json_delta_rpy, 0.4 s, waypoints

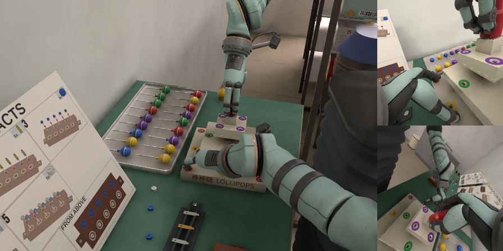R 359 -74 951, -1 0 -100, 23 97 0, 20, tips 13 24 105, 20 55 105, 5 58 105. L 399 4 834, -8 -54 -84, -98 20 -4, 81, tips 14 7 103, 20 -88 105, 5 -90 105. Base. Camera 403 713 1398, 6 -84 -54, -100 -8 2

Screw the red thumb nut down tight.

{"right": {"position": {"x": -0.6, "y": 0.5, "z": -0.3}, "rotation": {"roll": -0.4, "pitch": 0.0, "yaw": -36.0}, "grip": 0.02, "thumb": {"thumb_x": 0.8, "thumb_y": 15.0, "thumb_z": -4.6}, "index": {"index_x": -1.1, "index_y": -5.1, "index_z": -1.6}, "middle": {"middle_x": 0.0, "middle_y": -7.9, "middle_z": -3.2}}, "left": {"position": {"x": -0.2, "y": 1.1, "z": -4.3}, "rotation": {"roll": 0.2, "pitch": -0.2, "yaw": 0.1}, "grip": 0.85, "thumb": {"thumb_x": -6.9, "thumb_y": -3.2, "thumb_z": 0.0}, "index": {"index_x": -0.1, "index_y": -0.5, "index_z": -0.2}, "middle": {"middle_x": -1.9, "middle_y": 2.8, "middle_z": 0.4}}, "base": {"forward": 0.1, "left": 0.0, "turn_left": 0.0}}
